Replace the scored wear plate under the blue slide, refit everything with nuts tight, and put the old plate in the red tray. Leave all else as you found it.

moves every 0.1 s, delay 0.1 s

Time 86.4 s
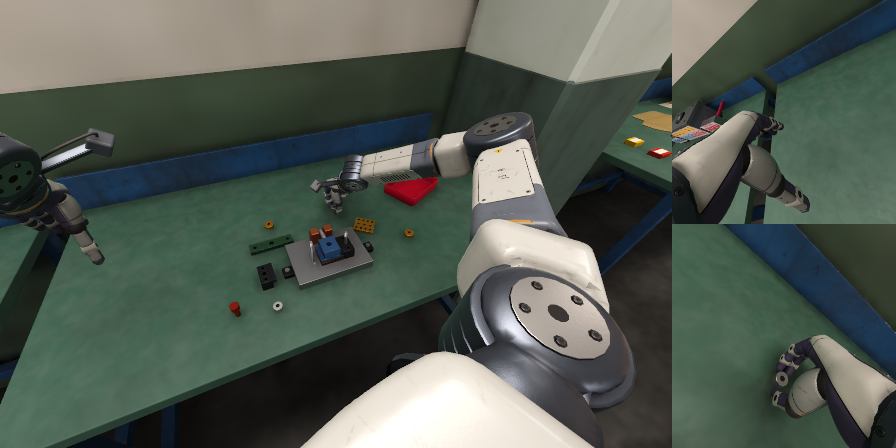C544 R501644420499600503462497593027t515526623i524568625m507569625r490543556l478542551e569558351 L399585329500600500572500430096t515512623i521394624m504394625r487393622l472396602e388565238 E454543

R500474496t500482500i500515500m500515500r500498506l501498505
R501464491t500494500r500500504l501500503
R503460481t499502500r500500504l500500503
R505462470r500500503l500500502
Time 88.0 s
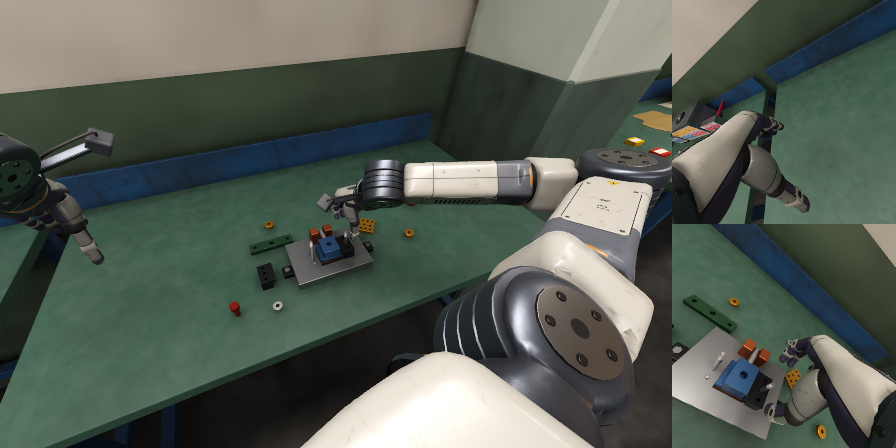C544 R508620372498600505463494593064t515507624i524586625m507586625r490540566l478539560e600560329 L399584329500600500572500430096t515512623i521394624m504394625r487393622l472396602e388565238 E454543

R500531500
R500529500t500503500i500498500m500497500
R500524500t500508500i500497500
R500518500t500504500m500498500
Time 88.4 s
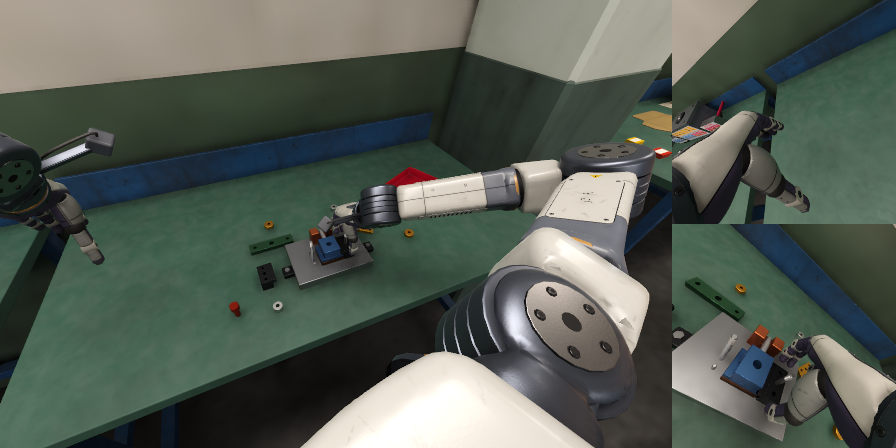C544 R508632372498600505463495593062t515508624i524585625m507585625r490540566l478539560e597559332 L399584329500600500572500430096t515512623i521394624m504394625r487393622l472396602e388565238 E454543

R500510500t500505500i500495500m500495500
R500504501t500499500i500495500
Ri500495500m500495500
Rt500505500i500498500m500499500
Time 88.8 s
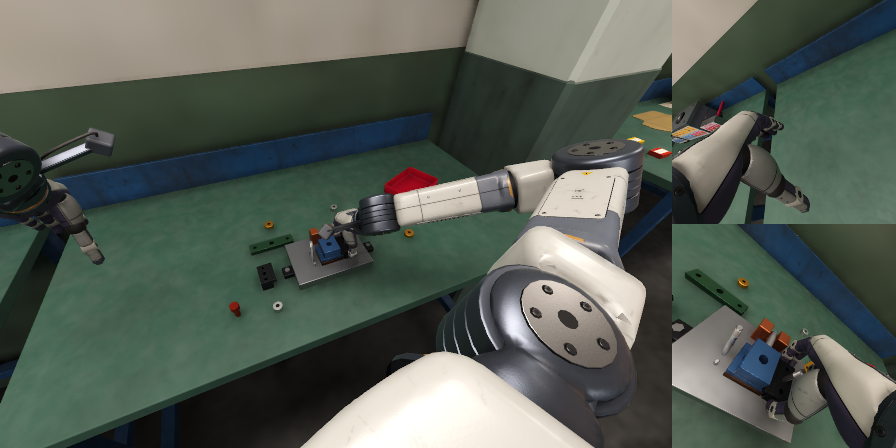C544 R508636372498600505463495593054t515511624i524580625m507581625r490540566l478539560e596559334 L399584329500600500572500430096t515512623i521394624m504394625r487393622l472396602e388565238 E454543

Rt501518498i499494499m500494499r500500498l501501498
Rt502530495i499489499m499489498r500500497
Rt503533493i499486498m499486497l501501497
Rt502533492i499483497m499484496r500500497
Rr500500497l501500498
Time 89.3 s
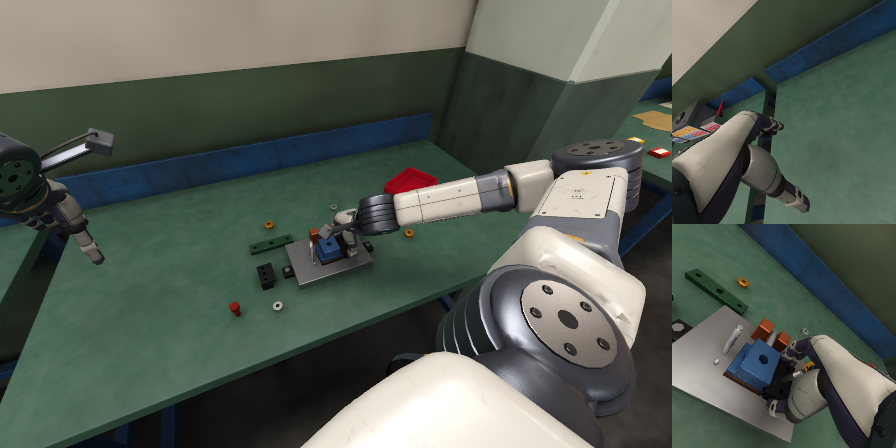C544 R508636372498600505463495593051t515515624i524580625m506580625r490540563l479540557e596559334 L399584329500600500572500430096t515512623i521394624m504394625r487393622l472396602e388565238 E454543

Rl500500498
Rr500500497l500500498
hold
R500497500r500501497l500501498
R500490500
R500481501
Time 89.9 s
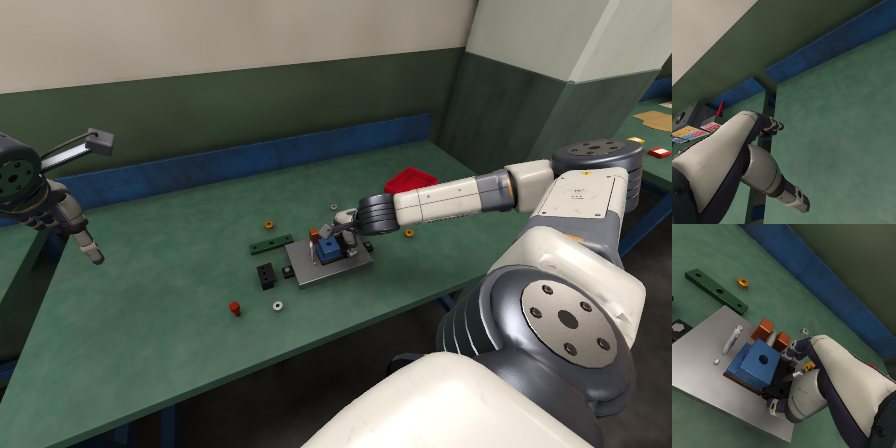C544 R508635372498600505463495593050t515515624i524580625m506580625r490540559l478540554e596559334 L399584329500600500572500430096t515512623i521394624m504394625r487393622l472396602e388565238 E454543

R500472500r500501498l500501498
R499466500
R500464500
R501465500r500501499
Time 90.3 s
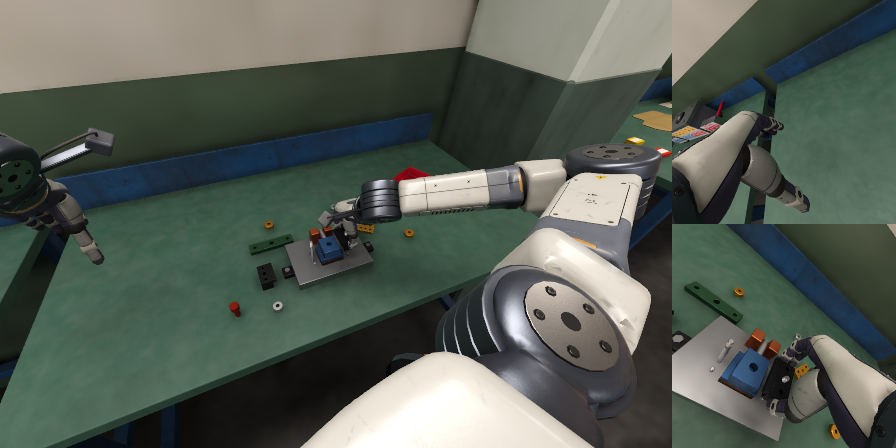C544 R508626372498600505463495593050t515514624i524579625m506580625r490541557l478542552e598559331 L399584329500600500572500430096t515512623i521394624m504394625r487393622l472396602e388565238 E454543

R504467500
R512474499
R526486497
R539499495
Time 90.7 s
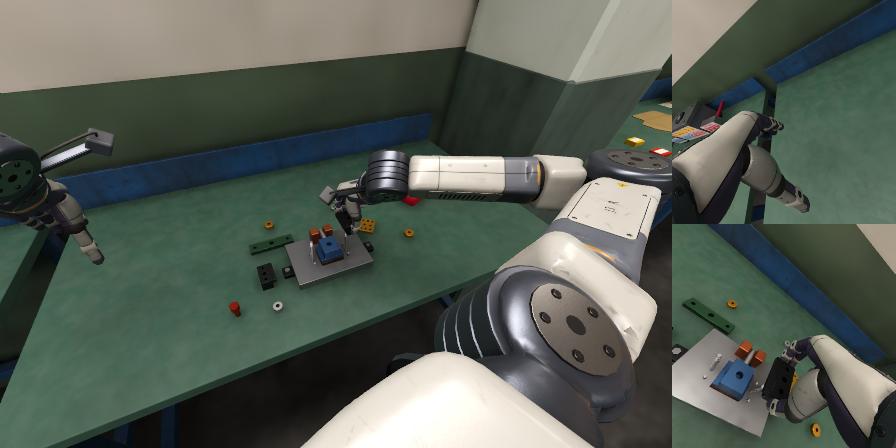C544 R510613372498600505463495593050t515515624i524579625m506580625r490542556l478542551e602560327 L399585329500600500572500430096t515512623i521394624m504394625r487393622l472396602e388565238 E454543

R546512495
R546522495e526511452
R542530496e521509456
R535537496e514505466
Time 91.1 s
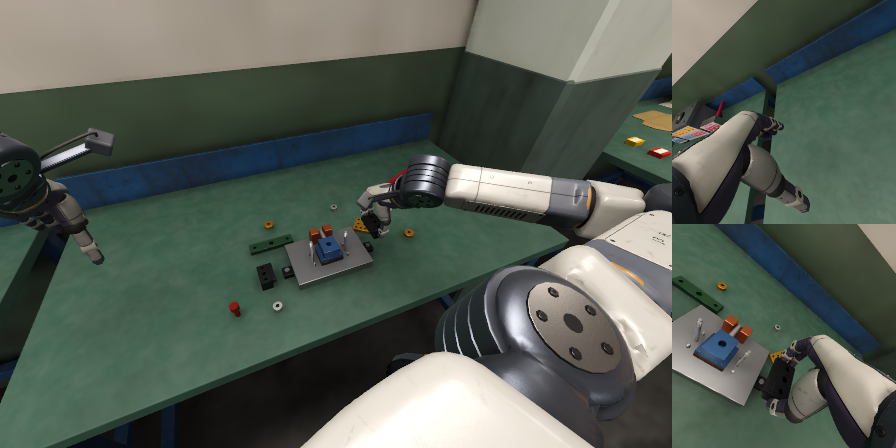C544 R528617371498600505463495593050t515514624i524579625m506580625r490542556l478542551e613565309 L399584329500600500572500430096t515512623i521394624m504394625r487393622l472396602e388565238 E454543

R527542497e508504478
R518542498e504504489
R509534499e500505498
R503524499
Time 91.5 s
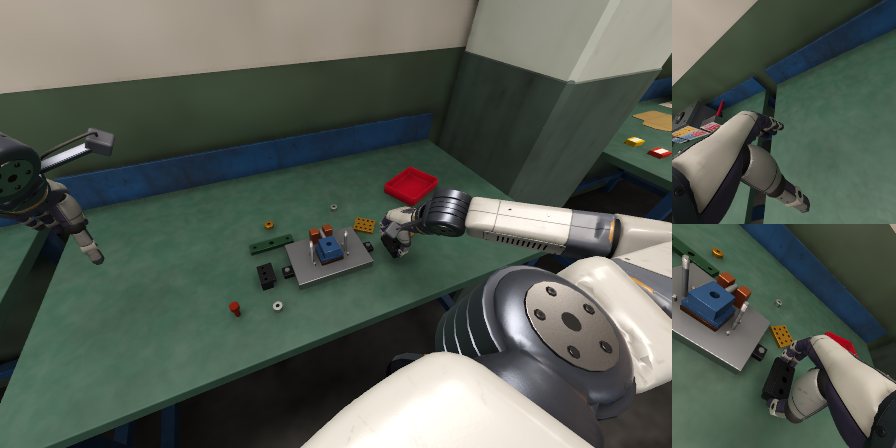C544 R539634369498600505463495593050t515515624i524579625m506580625r490542556l478542551e617567299 L399584329500600500572500430096t515512623i521394624m504394625r487393622l472396602e388565238 E454543

R499514500
R499507500
R499502500
hold
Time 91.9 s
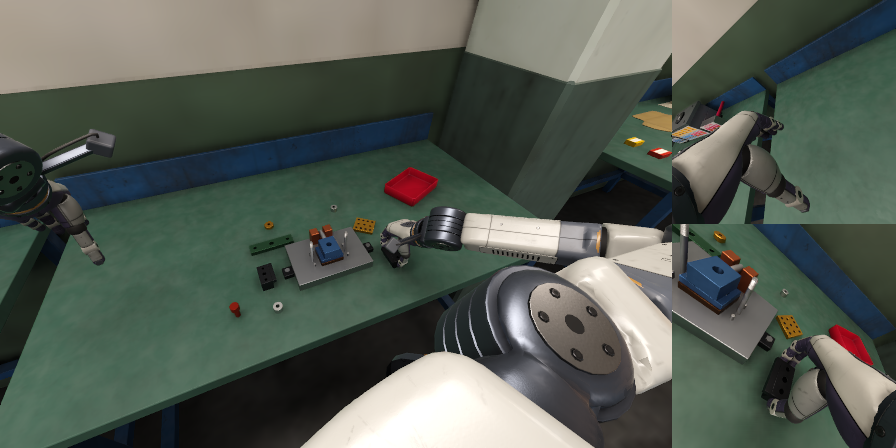C544 R540642369498600505463495593050t515515624i524579625m506580625r490542556l478542551e616569300 L399585329500600500572500430096t515512623i521394624m504394625r487393622l472396602e388565238 E454543

hold
R501501499t502528494i499486498m500486497r500501500
Rt501512499i499494500m500494499
Rt500499500i500501500m500501500r500499500
Rt500497500i500503500m500503500r500499500
R500501500t500496500i500504500m500504500
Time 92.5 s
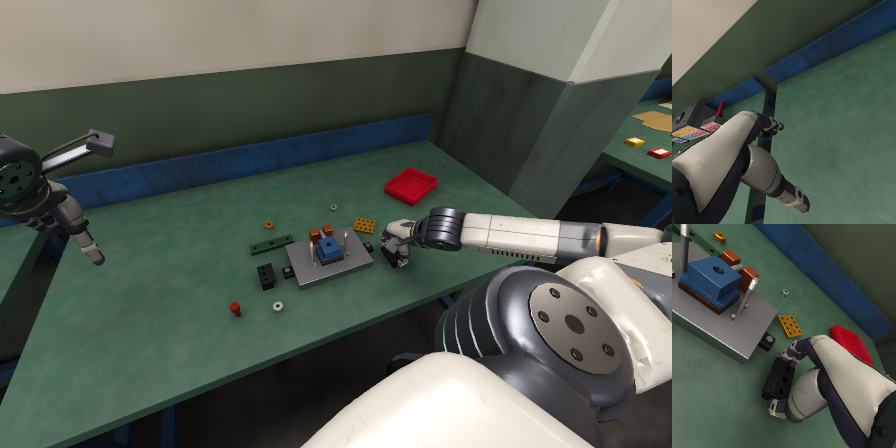C544 R540642369498600505463495593052t515514625i524581625m506581625r490543556l478542551e616569301 L399585329500600500572500430096t515512623i521394624m504394625r487393622l472396602e388565238 E454543

Rt500493500i500506500m500506500r500500503l501498502
Rt500495500i500504500m500504500r500499504l501498503
Rt500498500i500501500m500501500r500497505l501498506
Rt500501500i500498500r500499506
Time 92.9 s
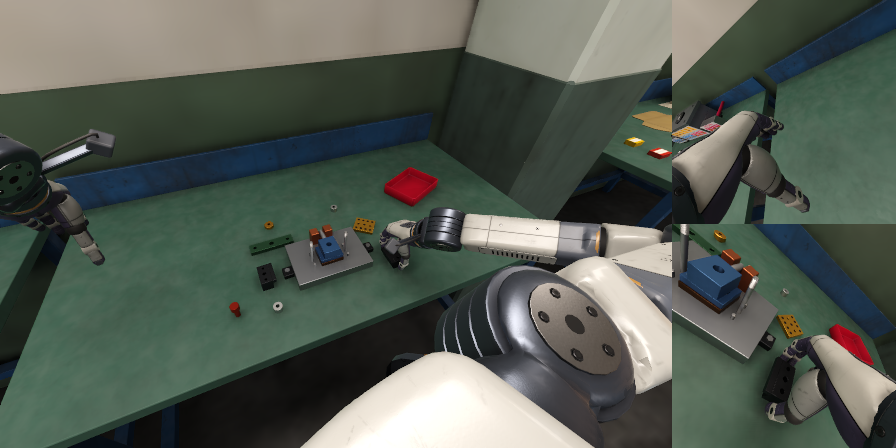C544 R540642369498600505463495593064t515507625i524586625m506586625r490541559l479540553e616569301 L399585329500600500572500430096t515512623i521394624m504394625r487393622l472396602e388565238 E454543

R500494500m500498500l500499503
R500485500t500502500r500501504l500500503
R499474500t500505500i500498500m500498500
R496465500t500501500i500499500m500499500e503495495
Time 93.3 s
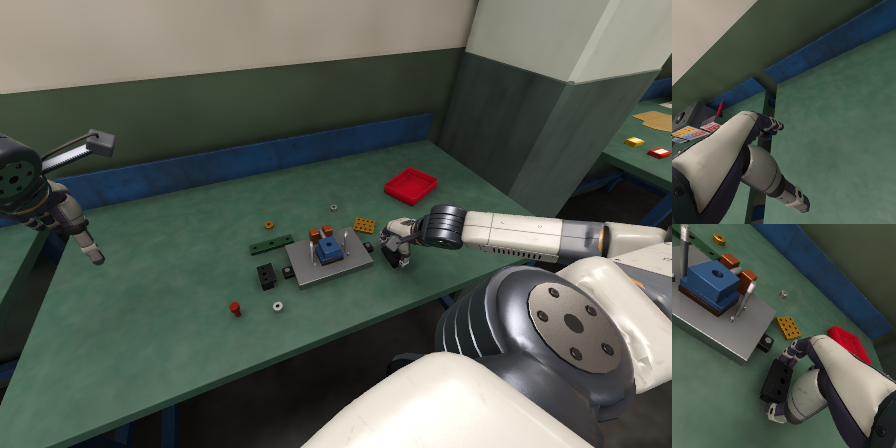C544 R540639369498600505463495593062t515508624i524585625m506585625r490540564l479539558e617568300 L399585329500600500572500430096t515512623i521394624m504394625r487393622l472396602e388565238 E454543

R484461499
R471463499501500501500i500501500
R459469499
R453475499501500500500
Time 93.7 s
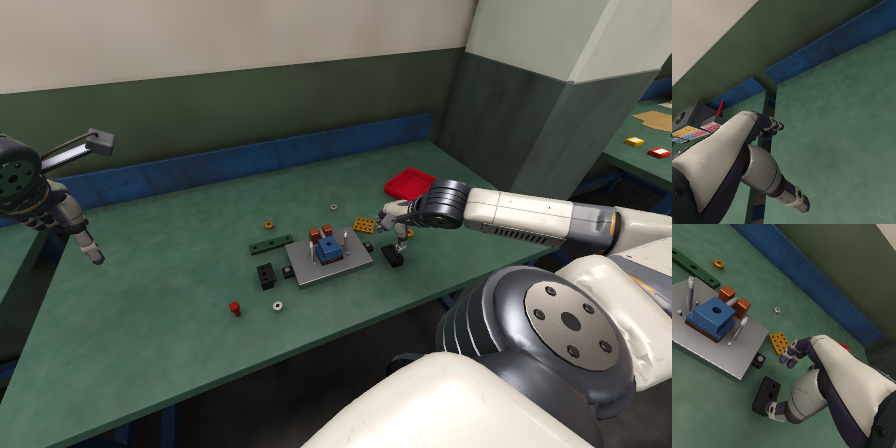C544 R534624369497600506463494593059t515510625i524584625m506584625r490541566l479539559e616566302 L399584329500600500572500430096t515512623i521394624m504394625r487393622l472396602e388565238 E454543

R449482499
R449489499501500500500
R449497499
R452506498501500501500
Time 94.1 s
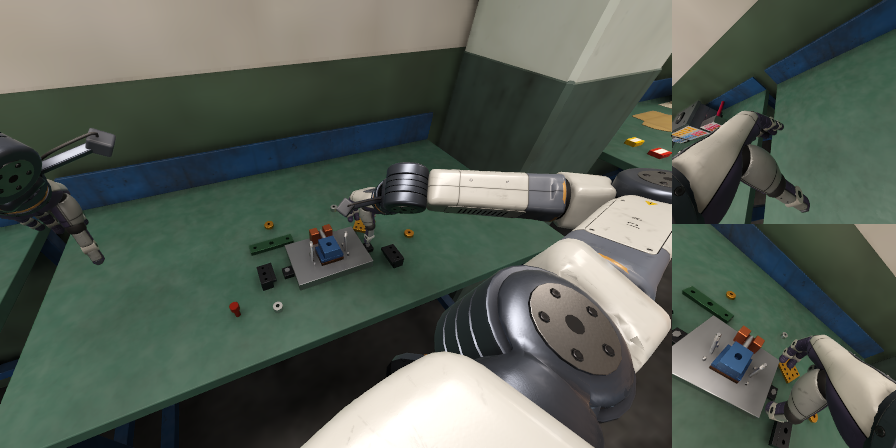C544 R514616369497600507463493592060t515510625i524584625m506584625r490541566l479539559e605562322 L399585329500600500572500430096t515512623i521394624m504394625r487393622l472396602e388565238 E454543

R464516499
R478524499
R491527499
R497525499t500503500i500496500m500496500
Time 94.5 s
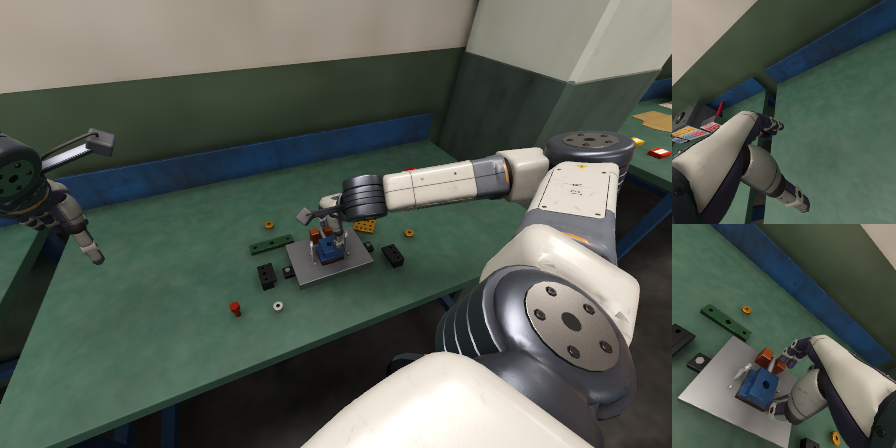C544 R499622368497600508463492592060t515510625i524584625m506584625r490541566l479539559e592557338 L399585329500600500572500430096t515512623i521394624m504394625r487393622l472396602e388565238 E454543

R500519500t501506500i500497500
R500512500t500502500m500498500
R501506500t501509499i500495500m500496499
Rt500500499i500499500m501500500
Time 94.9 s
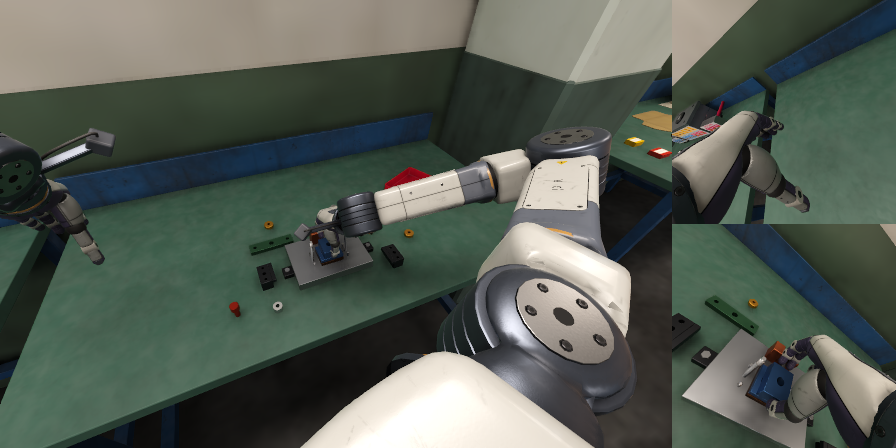C544 R497630368497600508463491592053t515513625i524582625m506581625r490541566l479539559e588558340 L399585329500600500572500430096t515512623i521394624m504394625r487393622l472396602e388565238 E454543

R501502500t500499500
Rt500499500i499496500m501497500
Ri499495500m500495500
Ri499495500
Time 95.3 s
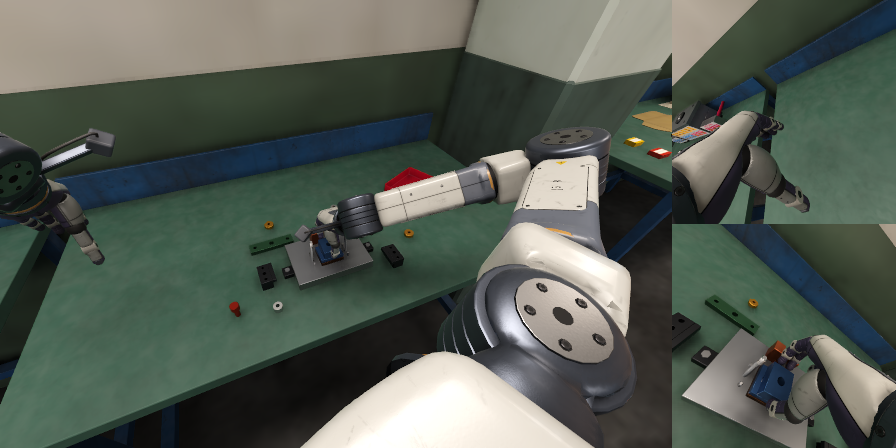C544 R497630368496600508463491592052t515513624i525580625m506580625r490541566l479539559e588558340 L399585329500600500572500430096t515512623i521394624m504394625r487393622l472396602e388565238 E454543

Ri499495500m500495500
Ri499495500m501496500
Ri499494500m501495500
Rm501500500
Rt500504500i499497500m500499500
Rt501518498i498492498m500492498r500500498l500500499
Rt502531494i498485497m500486496r500500497l501500497
Rt503536490i497482495m500482494
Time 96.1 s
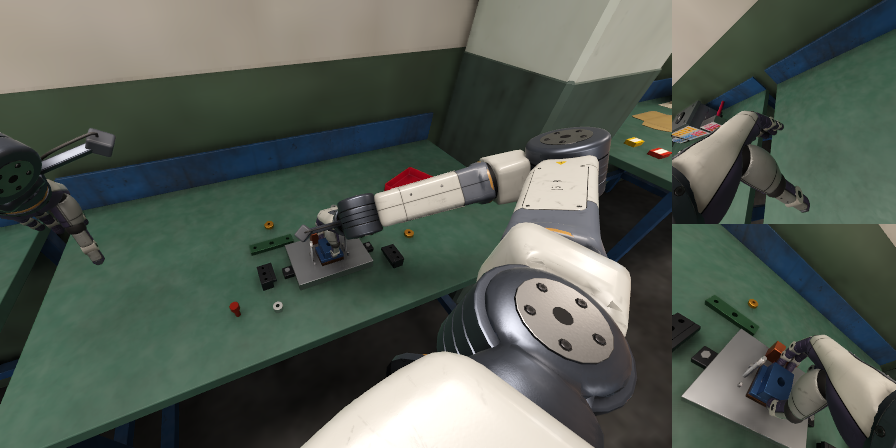C544 R497630368496600508463491592046t515515624i525576626m505576625r491541565l479539559e588558340 L399585329500600500572500430096t515512623i521394624m504394625r487393622l472396602e388565238 E454543

Ri497482496r499500497
Rt503536490i497480496m500480494r499500497l500500498
Rt503535490l500500498
Rr500500497l500500498
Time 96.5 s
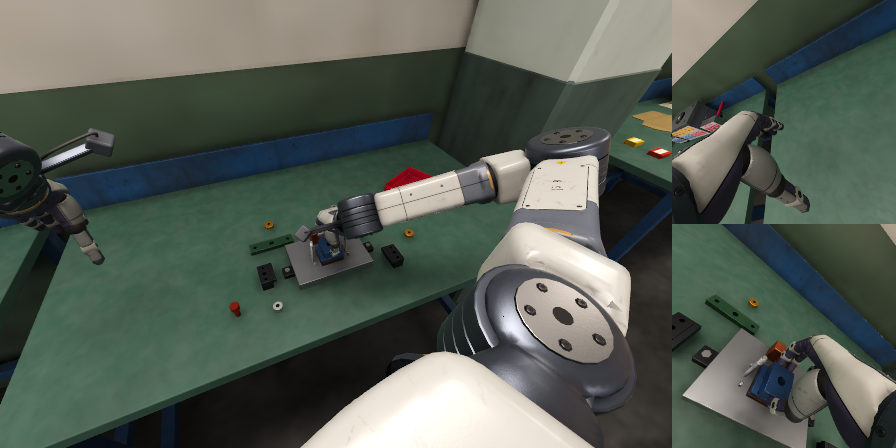C544 R498630368496600508463491592044t515516624i525575626m505576625r490540561l479539556e588558340 L399585329500600500572500430096t515512623i521394624m504394625r487393622l472396602e388565238 E454543

Ri497480495l501501498
R501499500
R501493500i497481495r500501497l500501498
R500484500
R499472500
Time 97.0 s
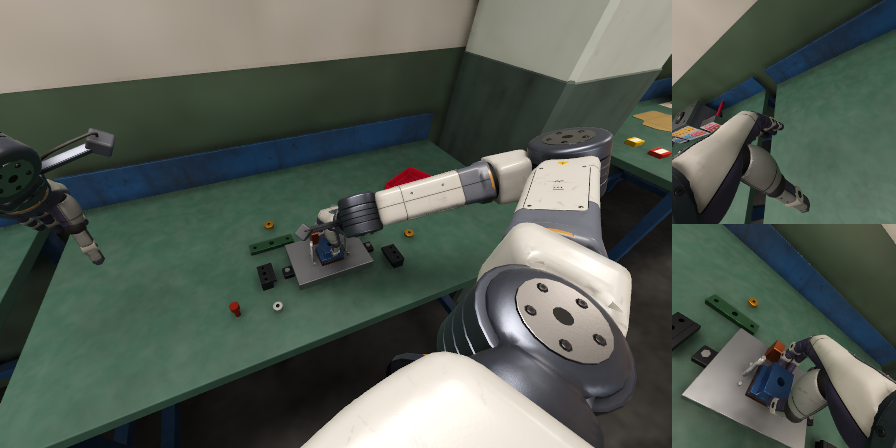C544 R498629368497600507463492592044t515516625i524575626m505575625r490541558l479540553e589558339 L399585329500600500572500430096t515512623i521394624m504394625r487393622l472396602e388565238 E454543

R499466502t502534491i498483496m500483494r500501499l500501499
R497465506t502532491m500484494
R493471516t502531492i498484497m500484495r500501499l500501499
R487484529m501485495r500501499
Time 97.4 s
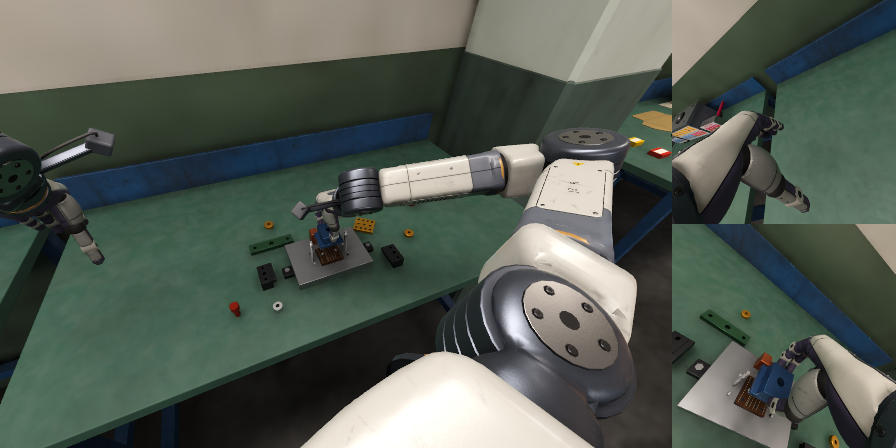C544 R497617370497600508463492592044t515515625i525575626m505575625r490542557l478541551e591557338 L399584329500600500572500430096t515512623i521394624m504394625r487393622l472396602e388565238 E454543

R483496540t502530492i498485496e479491515 Le500500501
R481507544e474490517
R482515544t501529493i497486497
R483523541t501530492i497485497m500485495
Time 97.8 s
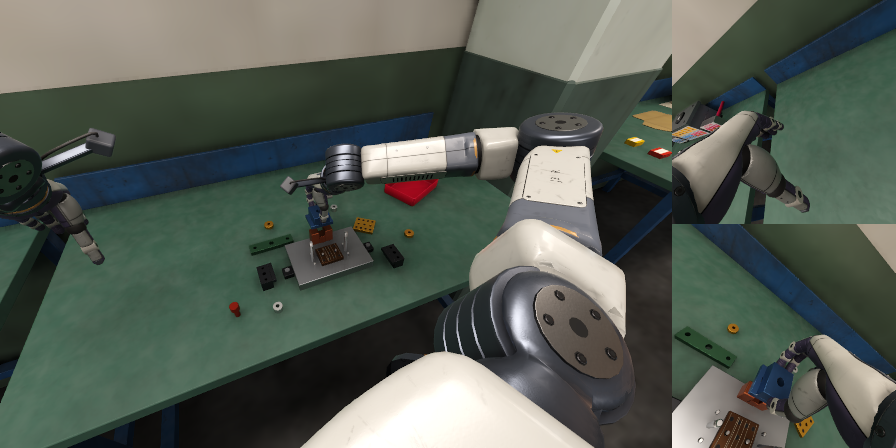C544 R490617386497600507463492592044t515515625i525574625m506575625r490542556l478542551e583554343 L399585329500600500572500430096t515512623i521394624m504394625r487393622l472396602e388565238 E454543

R485528538t502532492m500484495
R487533531
R491534521
R495529510
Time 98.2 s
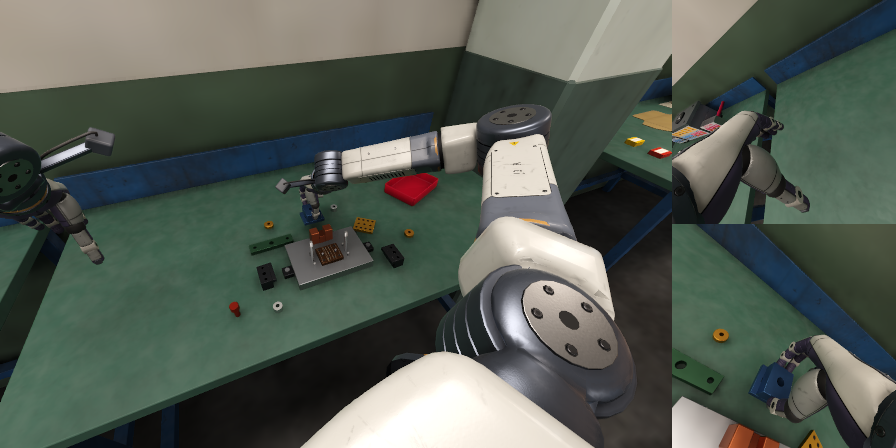C544 R484630401497600507463492592044t515515625i525575626m506575626r490542556l478542551e571554350 L399584329500600500572500430096t515512623i521394624m504394625r487393622l472396602e388565238 E454543

R499521503
R501513499e495503502
R501506499e497501501
Re498500502
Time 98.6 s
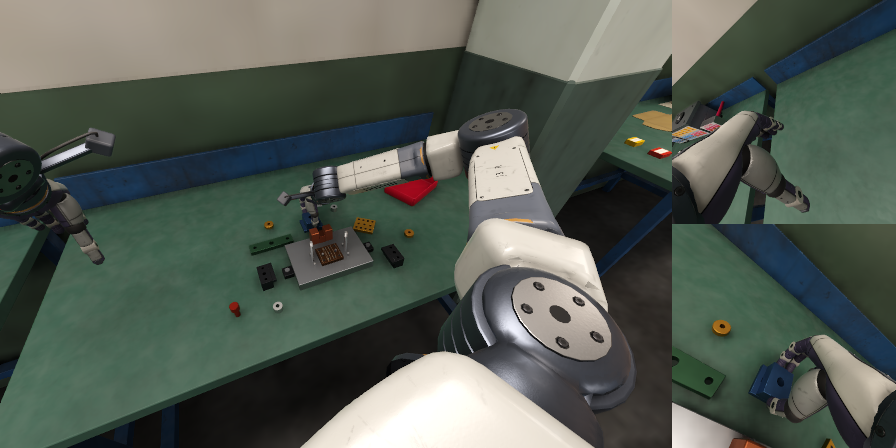C544 R483639403497600508463492592044t515515625i525574626m506575625r490542556l478542551e566557352 L399585329500600500572500430096t515512623i521394624m504394625r487393622l472396602e388565238 E454543

hold
hold
hold
R500498500
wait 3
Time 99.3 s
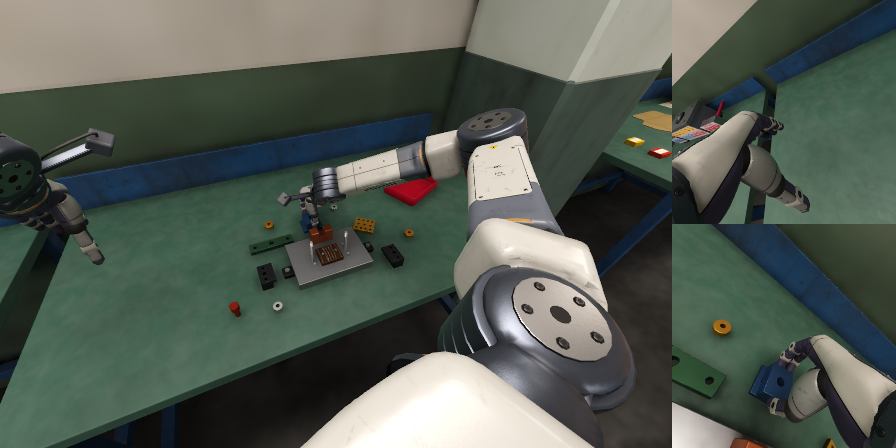C544 R483638403497600508463492592044t515515625i525575626m506575625r490542556l478542551e566556352 L399585329500600500572500430096t515512623i521394624m504394625r487393622l472396602e388565238 E454543

Rt502529493m500485495
R500500499t501514498i499493499m500493498
Rt500499500i500501500m500501500
Rt500498500i500503500m500502500
Rt500496500i500504500m500504500
Rt500493500i500508500m500508500r500499502l500499502
Rt500495500i499507500m500508500r500499504l500499503
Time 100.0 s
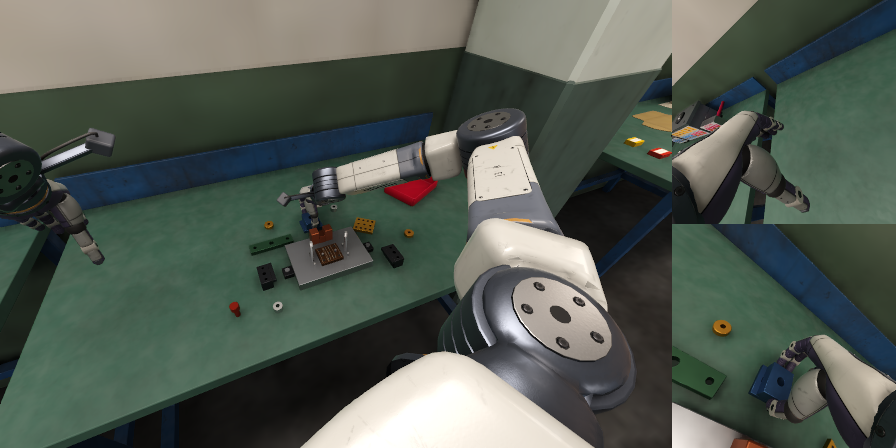C544 R483638403497600508463491592050t515513625i525578626m506577626r490542556l478542551e566556352 L399585329500600500572500430096t515512623i521394624m504394625r487393622l472396602e388565238 E454543

Rt500499500i499504500m500504500r500497505l501498506
Rr500499506l500499504
R501495500t500502500i499499500l500500503
R501487500m500499500r500501503l500500502
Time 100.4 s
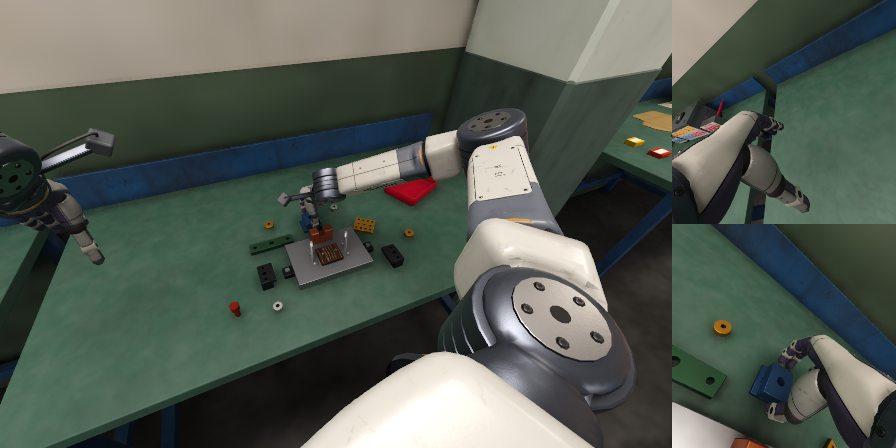C544 R483638403497600508463491592061t515509625i524584626m506584626r490540560l478540555e566556352 L399585329500600500572500430096t515512623i521394624m504394625r487393622l472396602e388565238 E454543

R500480500t500501500r500500502
R500478500r500500502
R500482500l501500501
R500487500r500500501
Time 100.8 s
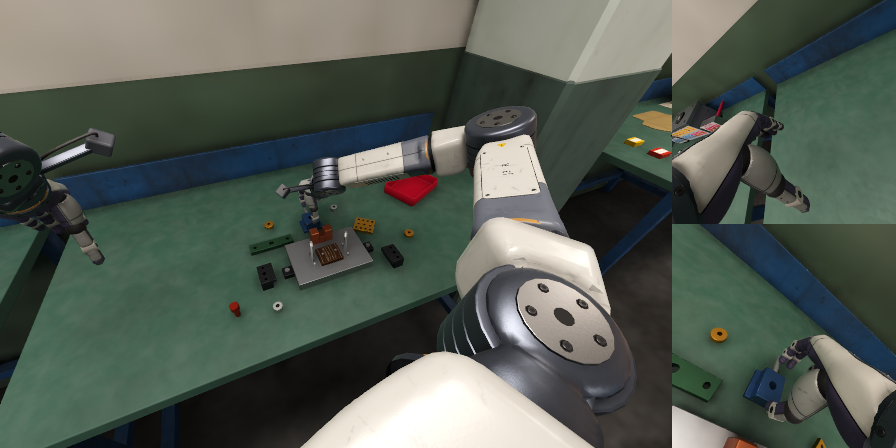C544 R483632403496600508463491592058t515510625i524583626m506583626r490540565l478540558e568555351 L399585329500600500572500430096t515512623i521394624m504394625r487393622l472396602e388565238 E454543

R500493500
Rl500499501
hold
hold
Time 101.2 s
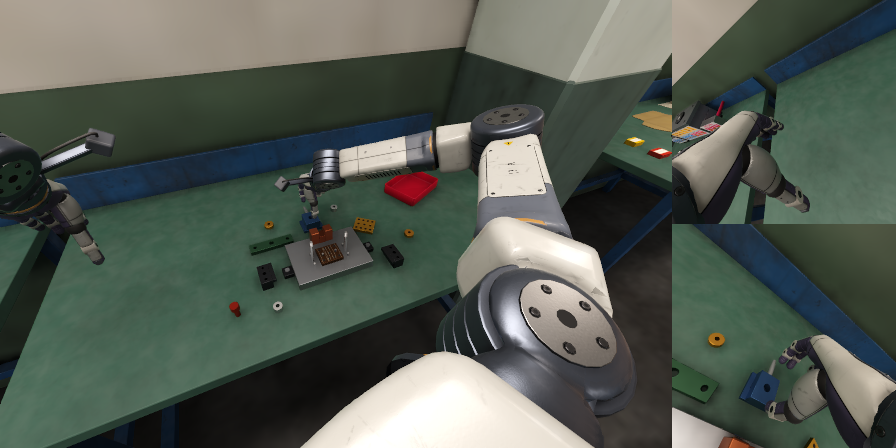C544 R483628403497600508463491592058t515510625i524583626m506583626r490540566l479539559e569554351 L399585329500600500572500430096t515512623i521394624m504394625r487393622l472396602e388565238 E454543

hold
Rt500497500i499504500m500494498
Rt500490501i497512501m499478487
Rt500482500i494519499m499465469
Rt500481498i494518497m500468457
Ri495511497m501482466
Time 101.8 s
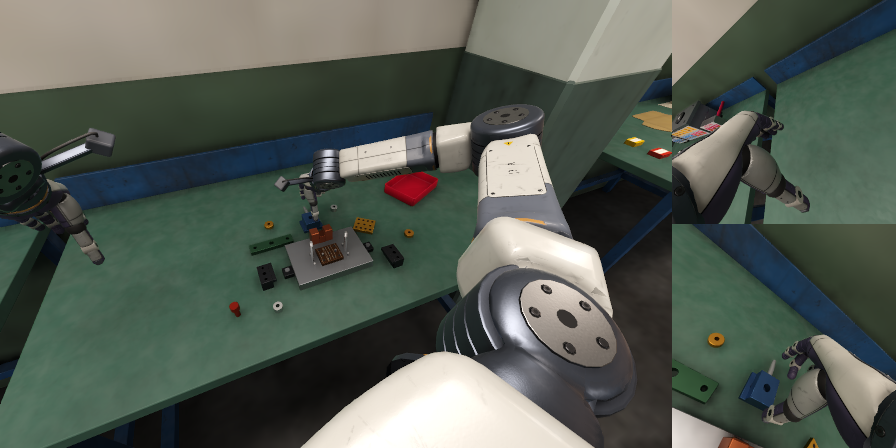C544 R483628403497600508463491592062t515501626i521595627m505561612r490540566l479539559e569554351 L399585329500600500572500430096t515512623i521394624m504394625r487393622l472396602e388565238 E454543

Rt500494498m501495482
Rm501498493
Ri499500500m500500495
hold
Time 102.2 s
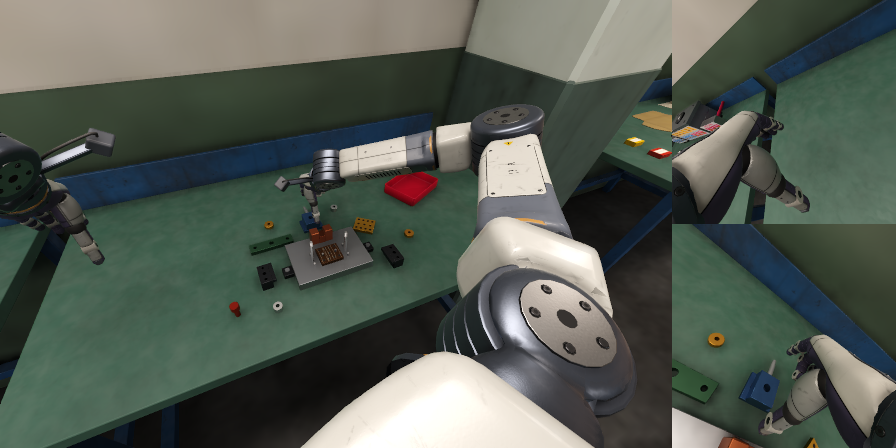C544 R483628403497600508463491592071t515488623i516606624m506543578r490540566l479539559e569554351 L399585329500600500572500430096t515512623i521394624m504394625r487393622l472396602e388565238 E454543

hold
R502497493501500498500t500506502i500494502
R505493485501500497500t500517502i500483502
R509488475501500495500
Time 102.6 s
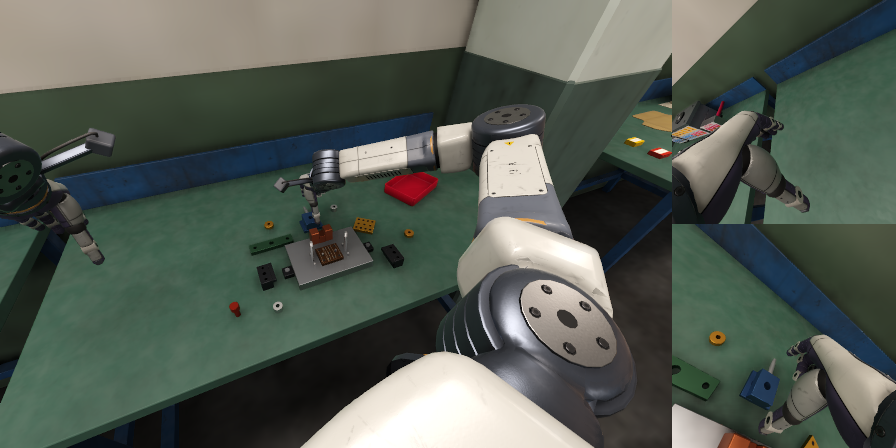C544 R484628402498600508463492592070t515489623i515605624m506544575r490540566l479539559e569554351 L399585329500600500572500430096t515512623i521394624m504394625r487393622l472396602e388565238 E454543

R512485468500500493500i500488500
R513485465500500493500t500507499i500498499e511496494
R513486465500501493500t500503500i500496500e509496495
R514489464500501492500t500500499i500499500e507498496
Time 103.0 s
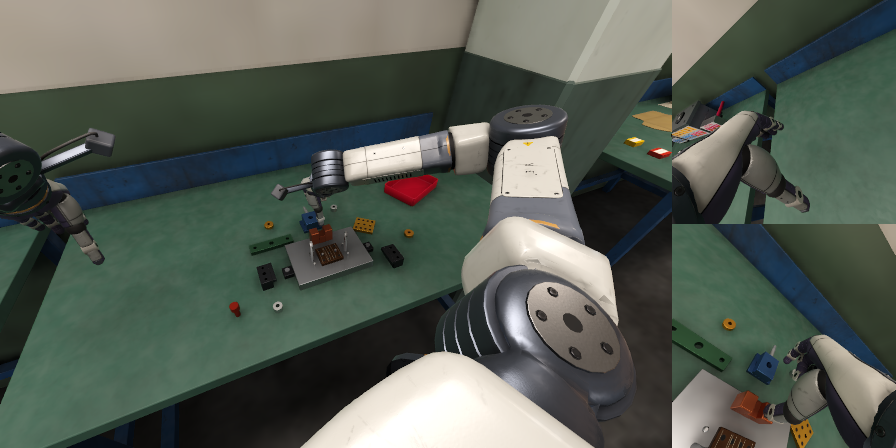C544 R489621388507599509462494592044t515507625i515588625m506544575r490540566l479539559e575553348 L399585329500600500572500430096t515512623i521394624m504394625r487393622l472396602e388565238 E454543

R513492464501500492500t500505500i500493500m500500499l500500499e507498496
R513497464501500492500t500499500i500499500m501500500l501500500
R513503465500500492500t500506500i500493500m500500499
R509514474500500493500t500499500i500502500m500500501l500500501
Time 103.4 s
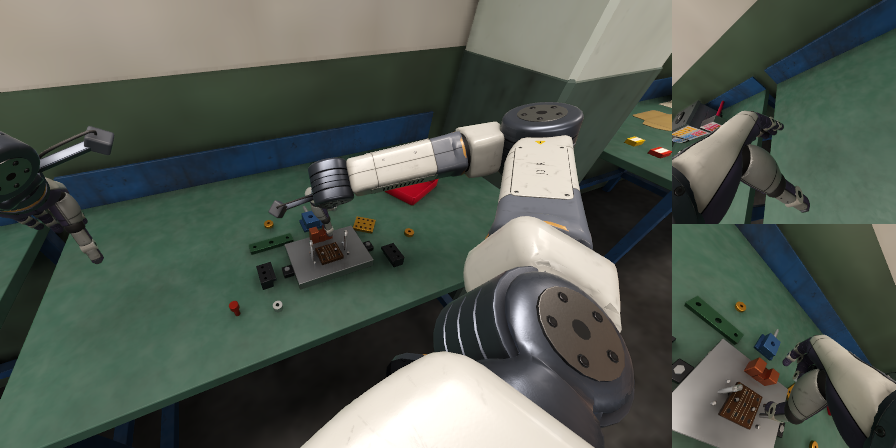C544 R495618374517598511462496593040t515509625i515584625m506544574r490540566l479539559e578552347 L399584329500600500572500430096t515512623i521394624m504394625r487393622l472396602e388565238 E454543

R506525484500500495500
R502530494
R500531499499500499500
R500529500m500500499
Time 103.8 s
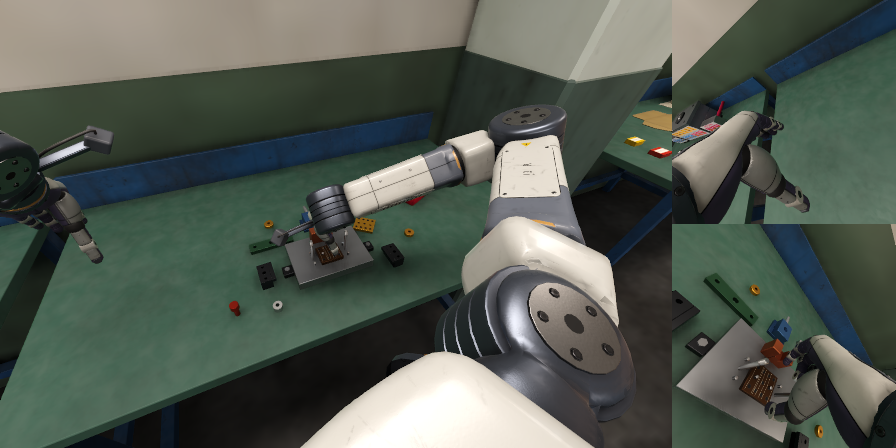C544 R497626368523597511462498593041t515509624i515585625m506543575r490540566l479539560e575553348 L399584329500600500572500430096t515512623i521394624m504394625r487393622l472396602e388565238 E454543

R500525500i500499500
R500518500t500505500i500495500l500500499
R500511500t500504500l501500500
R500505501t500509500i500495500
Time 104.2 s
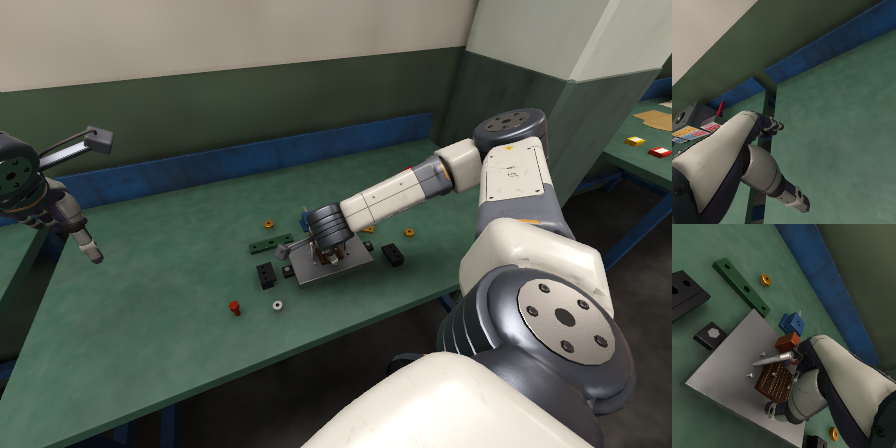C544 R497637368523597510462499593038t515510624i515582625m506544574r490540566l478539559e571556350 L399584329500600500572500430096t515512623i521394624m504394625r487393622l472396602e388565238 E454543

R500503502t501504500i500495500
Rt501504500i499500500
Rt501504500i500501500
hold
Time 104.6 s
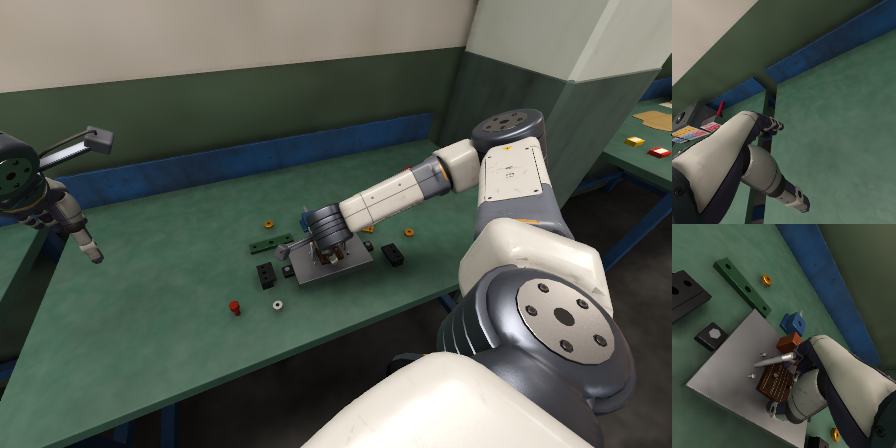C544 R497637368523597510462499593035t514512624i515580625m506544574r490540566l479539560e571556350 L399584329500600500572500430096t515512623i521394624m504394625r487393622l472396602e388565239 E454543

hold
Rt501505500
hold
Rt501501500i500499500
Rt502506500i501493500m500500499l500500499
Rt502512499i501487499m500500497r500500497l500500497
Rt503517498i502484498
Rm500500497
Rt503518497i502484497m500500497r500500497l501501497
